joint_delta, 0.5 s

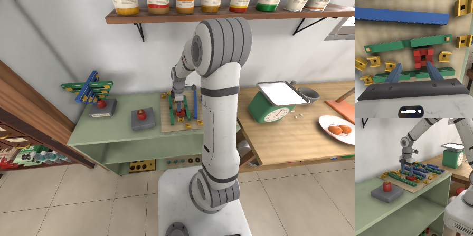R joints -9 23 110 0 46 -79, 542 76 56, 0 0 -100, -100 4 0, 66. Torso joints 385. Base. Camera -1 142 610, 62 -7 -78, -11 -99 0

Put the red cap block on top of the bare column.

R506463530500507492495 B500500500
